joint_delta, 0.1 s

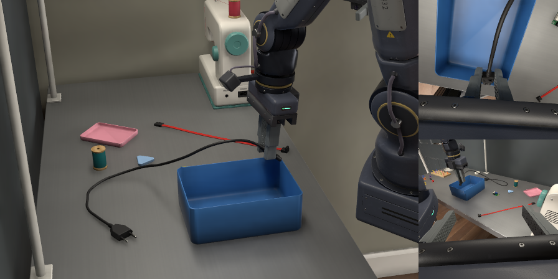R joints 37 29 15 100 45 81 48, 436 -189 247, 4 97 -24, 100 -3 4, 110. L joints 4 4 -3 137 -36 38 -99, 297 268 119, 7 4 -100, 87 -50 4, 19. Torso joints 509. Camera -363 1174 700, 59 -67 -45, -76 -65 -3

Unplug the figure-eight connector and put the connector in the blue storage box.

R500501500499500500500500 L510535485516458449530481
